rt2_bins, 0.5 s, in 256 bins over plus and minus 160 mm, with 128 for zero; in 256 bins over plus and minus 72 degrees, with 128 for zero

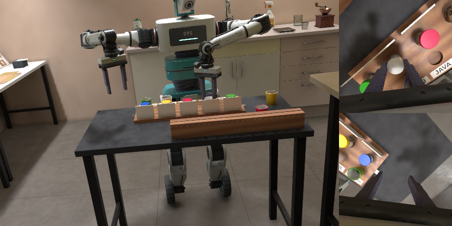R 400 -399 184, 0 0 -100, 47 -88 0, 74. L 385 54 74, 1 -1 -100, -60 -80 0, 48. Base. Camera 1979 -220 642, -93 4 -36, 8 99 -10

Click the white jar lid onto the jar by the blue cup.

0 128 128 128 128 128 128 107 128 128 141 128 128 128 183 128 128 128
